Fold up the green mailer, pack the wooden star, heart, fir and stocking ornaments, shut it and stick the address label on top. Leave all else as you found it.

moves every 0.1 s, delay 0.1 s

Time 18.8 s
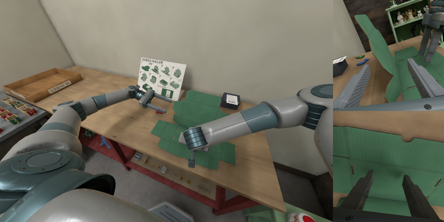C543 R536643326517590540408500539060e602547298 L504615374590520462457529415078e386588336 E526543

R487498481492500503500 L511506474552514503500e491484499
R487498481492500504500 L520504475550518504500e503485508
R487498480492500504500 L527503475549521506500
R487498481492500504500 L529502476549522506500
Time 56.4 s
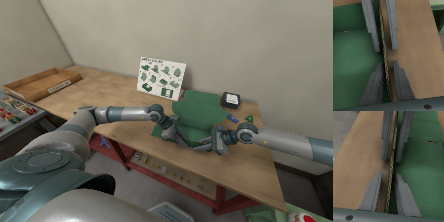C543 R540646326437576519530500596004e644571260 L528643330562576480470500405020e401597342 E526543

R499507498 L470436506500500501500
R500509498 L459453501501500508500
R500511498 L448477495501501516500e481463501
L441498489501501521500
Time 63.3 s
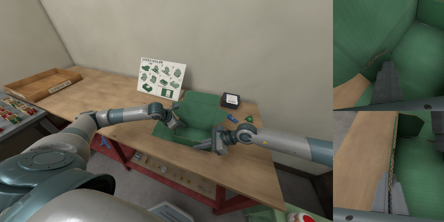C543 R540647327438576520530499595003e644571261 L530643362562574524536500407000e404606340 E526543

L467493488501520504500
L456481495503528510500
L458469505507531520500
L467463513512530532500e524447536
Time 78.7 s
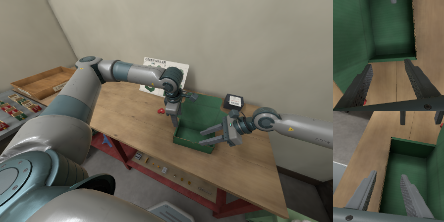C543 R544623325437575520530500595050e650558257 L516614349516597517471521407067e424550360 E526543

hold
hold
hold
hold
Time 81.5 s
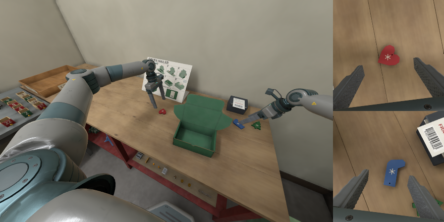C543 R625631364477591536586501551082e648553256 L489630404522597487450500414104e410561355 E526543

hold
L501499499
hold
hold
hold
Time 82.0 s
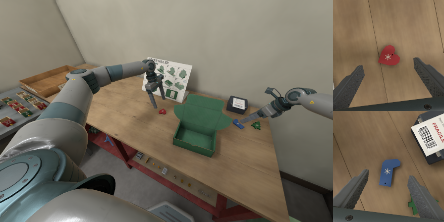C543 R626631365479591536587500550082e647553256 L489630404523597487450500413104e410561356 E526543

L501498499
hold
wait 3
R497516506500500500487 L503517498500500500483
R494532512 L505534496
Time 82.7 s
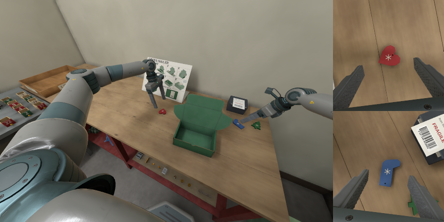C543 R626631366479591537587500550069e647553257 L489631404523597487450500413104e410561356 E526543

R493541514 L506543496
R494537512 L505539497
R496530507 L504531497
R497523503 L503524496
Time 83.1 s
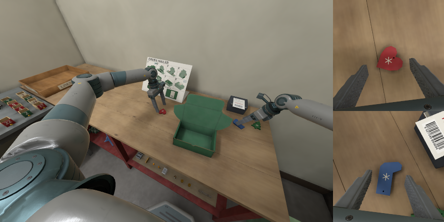C543 R624644369479591536587501550069e643561262 L491644403523597487450500413087e412567355 E526543

R499515501 L501515497
hold
L500502499
hold
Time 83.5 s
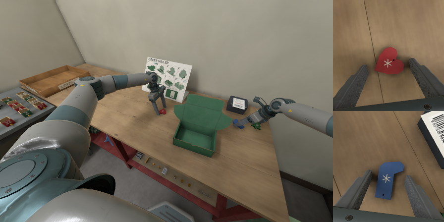C543 R624648370479591536587500550069e642564263 L492648403523597487450500414087e413569356 E526543

hold
hold
R499499499500500500460 L500499499500500500460
R499499499500500500460 L500499499500500500460
R499499499500500500460 L500499499500500500460
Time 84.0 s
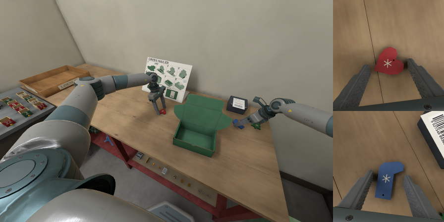C543 R624648370479591536587500550033e642564263 L492649403523597487450500414061e413569356 E526543

R500499499501500500467 L500498499500500500490
L500498499500500500490
L500498499500500500490
R500498499500500500500 L500497499
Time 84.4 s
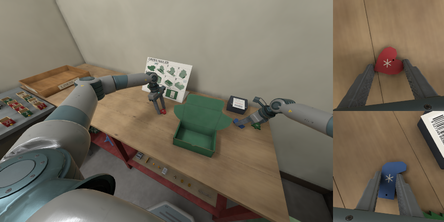C543 R624648370479591537587500550031e643564263 L492649403523597487450500414061e413569356 E526543

R500495499 L500495499
R500482498 L499482499
R501462496 L498461500
R502455494 L498454500
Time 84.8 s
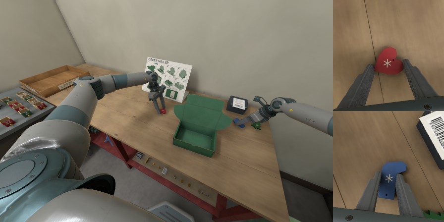C543 R624644370479591537587500550031e643561262 L491644403523597487450500413061e412567355 E526543

R502466494 L498465499
hold
hold
hold
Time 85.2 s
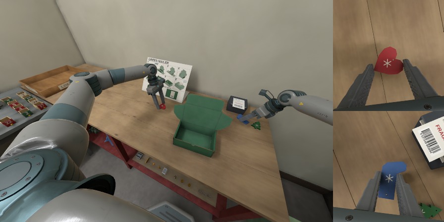C543 R624636369479591537587500550031e645557261 L491636403523597487450500414061e411564356 E526543

hold
hold
L500498499
hold
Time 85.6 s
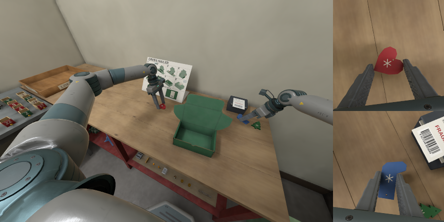C543 R624635369479591537587500550031e645557261 L491636403523597487450500414061e411564356 E526543

R500498499
hold
hold
hold
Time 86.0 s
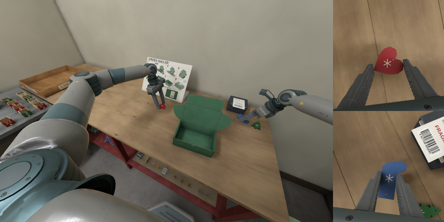C543 R624635369479591537587500550031e645557261 L491636403523597487450500414061e411564356 E526543

hold
R483494477500495500500 L503491473500498499500
R466488456500490500500e515487473 L507483446499497497500e472492489
R452484437500485500500e522483463 L508476424498496496500e476493492
R448482429500484501500e520484462 L507473415497497495500e465491484
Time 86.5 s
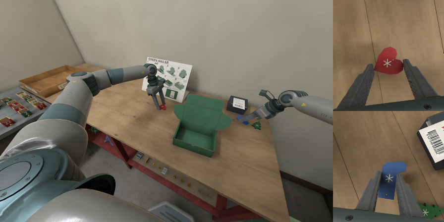C543 R618633361477591536583499555031e649552252 L492633394524596488452501412061e403562352 E526543

R447483428499483501500 L509473414497496495500e470492485
R447484430499483501500 L512473416497496495500
R443482434499482501500 L522472420496496495500
R439478440499482501500 L533472425496496495500
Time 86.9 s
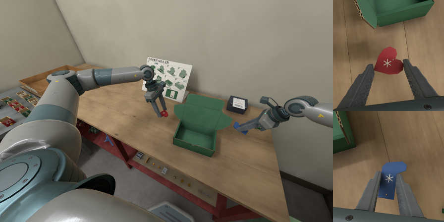C543 R603628343472591532574499568031e654549244 L495625371529595487456502410061e396559349 E526543

R432473455499481501500 L550477437496496494500
R427471472499481501500e488482524 L564485450497496494500e543499522
R422475493499481500500 L571502464497496495500e557505526
R422483508499482500500 L569519474497497496500e558512524
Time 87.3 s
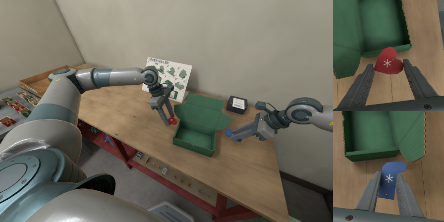C543 R579619327465590525556499583031e653543246 L512618348536592485461501408061e405558355 E526543

R428505516499483500500 L551537483498498496500
R438527517500485501500 L532548489
R456546512500490501500 L516553493500499498500
R472554507 L509553495
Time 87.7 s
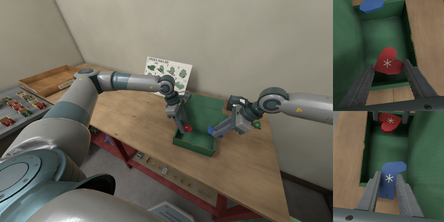C543 R557621331461591516540500592031e642545264 L528629342539591484462500407061e417566358 E526543

R485555503e489534518 L505544497
R491553501501499500500e491531512 L503534498e504515499
R495544500 L501520498e503510499
R498533500
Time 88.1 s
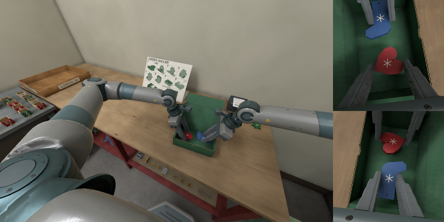C543 R551640333461591515537500593031e639556269 L530643342539591484463500407061e419573357 E526543

R499519499
R500509499
hold
hold
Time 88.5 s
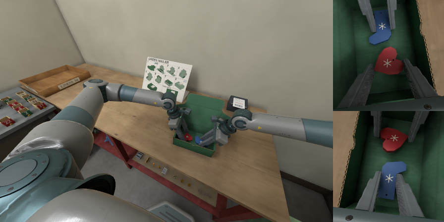C543 R551646333461591516537500593031e638559270 L530645341539591484463500407061e419573357 E526543

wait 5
R500500500
hold
hold
R500499499
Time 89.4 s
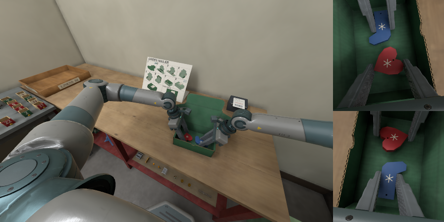C543 R551647334461591516537500593031e638559270 L529645341539591484463500407061e419573357 E526543

hold
R500499498500500500516 L500499499500500500516
hold
R500499499
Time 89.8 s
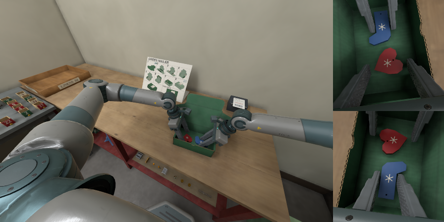C543 R551647333461591516537500593047e638559270 L530645342539591484463500407077e419573357 E526543

hold
R500496499 L500496499
R501482498 L499482500
R503465498 L497465500
R505449497 L495448501
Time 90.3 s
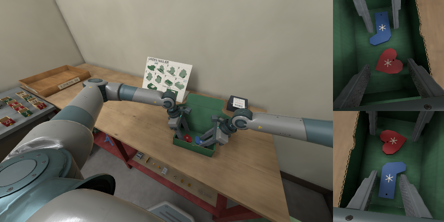C543 R551642333461591516537500593047e639556269 L529640342539591484463500407077e418571357 E526543

R509441495500502500500e508464488 L491438500
R520448489500510500500 L485432500500498500500
R535460484500521500500 L479430500500495499500e476463494
R553478482500534500500e530483451 L472430506501492498500
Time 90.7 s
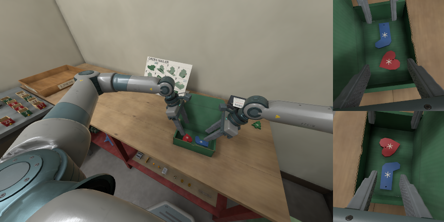C543 R555626332462591518542500591047e642547265 L526622342540590485464500407077e416563357 E526543

R567491484500544500500e532490444 L469432516501489497500
R576501494500550501500 L469440532501487497500
R580504507500552501500 L474446547500485496500e469479485
R579505521500551500500 L484459562500484496500e482485491
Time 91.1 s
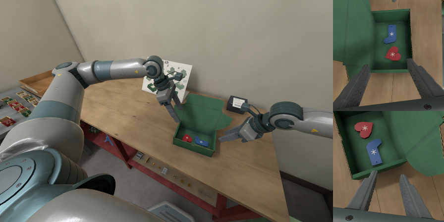C543 R580624329477590536584500554047e653543245 L515599352545589492478503402077e401551353 E526543

R578506531500549500500 L495472572500483495500e495490497
R575506537500547499500 L509489576501482495500e510498505
R574507540500545499500 L521503575502481495500e522506511
R573506541500544499500 L533516570502481495500e534511516
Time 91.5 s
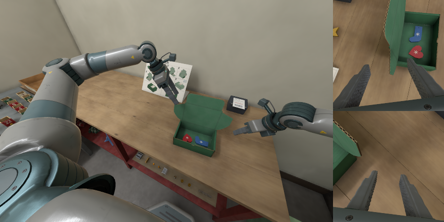C543 R605626339498591542600501503047e654545243 L517593375551586502498503400077e402550352 E526543

R573506540500543499500 L541525564502481495500
R573505538500543499500 L548532557502481495500
R574505536500543499500 L552536552502481495500
R574505535501544499500e480508538 L555538548503480495500
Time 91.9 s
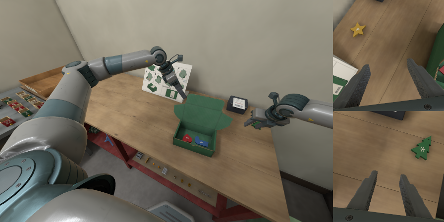C543 R629629352518591537590501456047e650547251 L531602395553584513519503402077e415555358 E526543

R569504533501541499500 L557539545503480495500
R549502523501529499500 L558539543503479494500
R526500512501516499500 L559538543503478494500
L559537543503476493500e569524506
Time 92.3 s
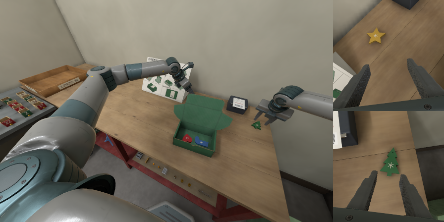C543 R647630360530591529569501428047e646548258 L547614408553581525538503408077e428560361 E526543

L559537542503475493500
R499499500 L560537540503475493500
L557537536503477493500
L541528524502483495500
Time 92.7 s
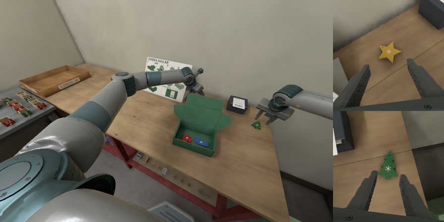C543 R648630361531591529567501426047e645549260 L565625423550577540562501422077e450567362 E526543

L523516511
hold
hold
hold
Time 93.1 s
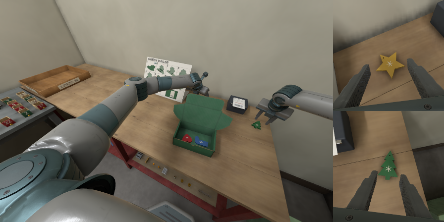C543 R648630361531591529567501426047e645549260 L573631428547575547571500429077e464572360 E526543

hold
hold
hold
R499499500 L499500499
hold
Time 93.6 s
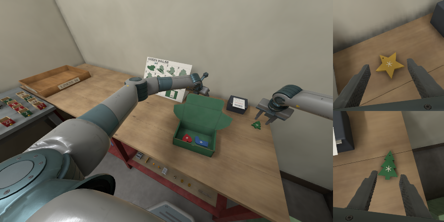C543 R648630361531591529567501426047e645549260 L574631427547574547571500429077e464572360 E526543

hold
L499499499
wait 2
R508514508504498495526 L505514505500500500524
R517528516508496491500 L511528511
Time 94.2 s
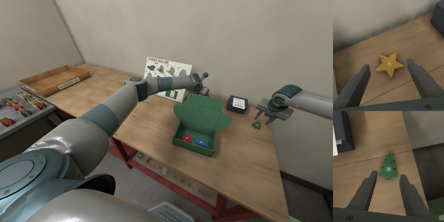C543 R648630361531591529567501426049e644549260 L574631428547574547571500429077e465573360 E526543

R521538518509495490500 L513536512
R519537516508496492500 L511532511
R512530510 L507525507
R507524506503499497500e494517507 L504519504
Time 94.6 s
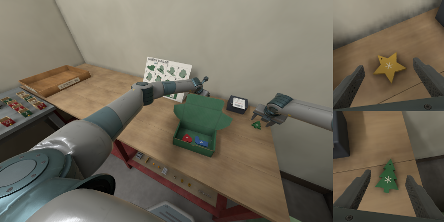C543 R654642367538584538570500429073e643558261 L578642431547575546570500429101e473579357 E526543

R503515503 L502512502
hold
R500502500 L499502500
hold
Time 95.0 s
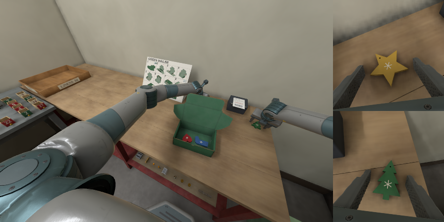C543 R655647368539583539571500429073e643560263 L579647433547575547570500429101e476581356 E526543

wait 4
L498498499
hold
hold
hold
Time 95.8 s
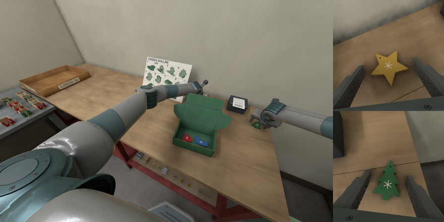C543 R655647368539583539571500429073e643560263 L579647433547575547570500429101e475581356 E526543

hold
R498499499500500500460 L498498498501500500460
R498499499500500500460 L498499498501500500460
R499499498500500500460 L498499499500500500460
R499499499500500500490 L499499499
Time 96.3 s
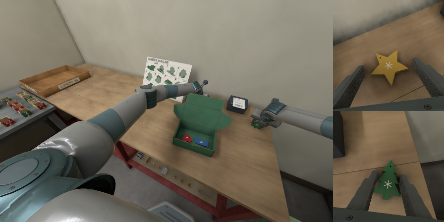C543 R655647368539583539571500429043e643560263 L578647433547574548570501429101e475581356 E526543

R500499499500500500490
R499499499500500500490
L499499499500500500460
L499499499500500500490
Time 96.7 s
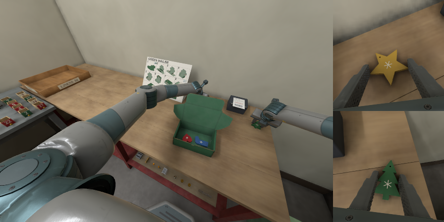C543 R655647368539583539571500429042e643560263 L579647433547575547571500429079e475581356 E526543

R499497499 L499497499501500500490
R499494499 L499494498501500500490
R498482498 L497482497
R496462496 L495463494
R495456495 L494457493
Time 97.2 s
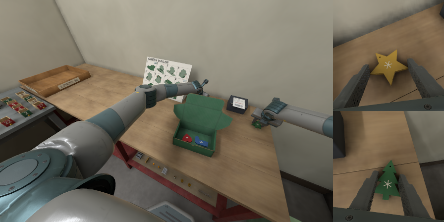C543 R655644368539583539571500429042e643559262 L578644432547574548571501429079e474580356 E526543

R496466496 L495467494
hold
R499495499
hold
